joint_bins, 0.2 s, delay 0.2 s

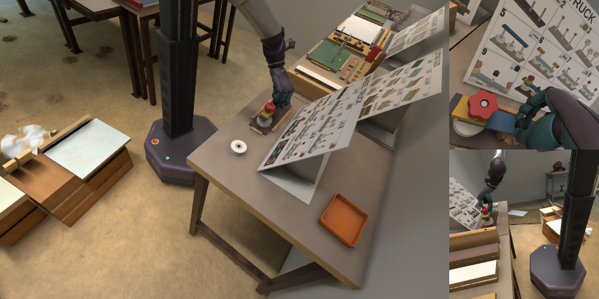R joints 34 95 46 113 20 -61 -65, 463 99 894, 0 0 -100, 100 0 0, 11, tips 16 36 124, 24 61 126, 6 62 123, -10 40 63, -21 40 57. Torso joints 928. Base. Camera 794 -558 1412, -39 49 -78, 62 76 17

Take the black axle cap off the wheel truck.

128 127 129 130 129 127 128 0 128 130 127 128 127 127 129 127 127 128 128 127 128 128 127 128 128 128 128
